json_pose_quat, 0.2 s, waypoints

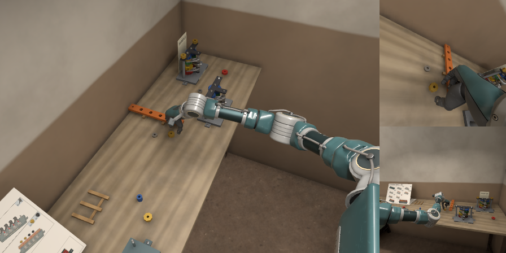R 691 -380 50, 1 0 -100, 93 -38 1, 21, tips 15 22 125, 15 72 125, 6 43 75, -10 40 66, -21 39 59. Base. Camera 318 313 924, 27 -62 -74, -92 -40 0
{"arm": {"position": [0.691, -0.380, 0.050], "rotation": [0.004, 0.830, 0.558, 0.004], "gripper": 0.021, "thumb": [0.015, 0.022, 0.125], "index": [0.015, 0.072, 0.125], "middle": [0.006, 0.043, 0.075], "ring": [-0.010, 0.040, 0.066], "little": [-0.021, 0.039, 0.059]}, "base": [0.000, 0.000, 0.000]}

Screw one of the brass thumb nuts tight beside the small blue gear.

{"arm": {"position": [0.702, -0.374, 0.034], "rotation": [0.004, 0.849, 0.529, 0.004], "middle": [0.005, 0.044, 0.074]}}
